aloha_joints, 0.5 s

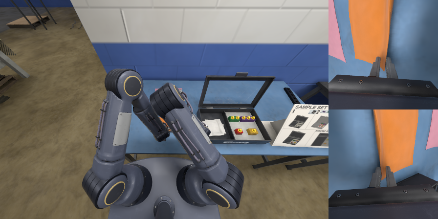R joints -49 72 -57 140 -33 -44 -34, 375 -192 20, 47 0 -88, 88 -1 47, 12. L joints -31 58 5 127 -117 40 57, 376 14 22, 47 0 -88, -88 1 -47, 14. Torso joints 590. Base. Head 0 54. Camera 46 0 744, 58 0 -81, 0 -100 0
[-0.535, 1.017, 0.095, 2.220, -2.049, 0.706, 0.988, 0.12, -0.852, 1.256, -0.999, 2.452, -0.580, -0.773, -0.586, 0.11, 0.590, 0.000, 0.000, 0.000, 0.000, 0.949]

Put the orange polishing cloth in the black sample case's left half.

[-0.539, 1.006, 0.097, 2.225, -2.029, 0.696, 0.973, 0.17, -0.857, 1.237, -1.003, 2.463, -0.597, -0.760, -0.584, 0.17, 0.590, 0.000, 0.000, 0.000, -0.002, 0.948]
